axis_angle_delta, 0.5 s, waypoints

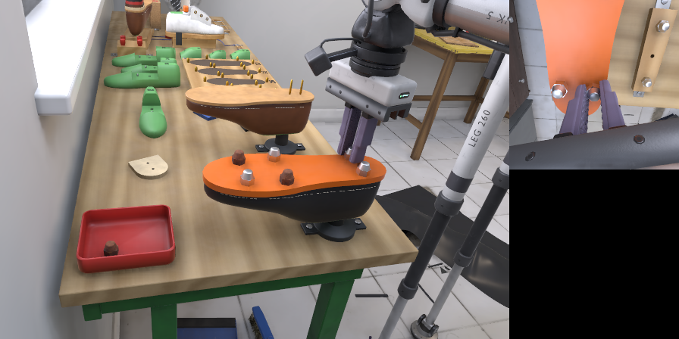R 574 -134 129, 0 0 -100, -4 -100 0, 15. Camera 998 189 395, -52 -67 -53, -82 56 10

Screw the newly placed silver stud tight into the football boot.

position: 0.0 0.1 0.1; rotation: 0.00 0.00 -1.00 65.9; gripper: 0.7
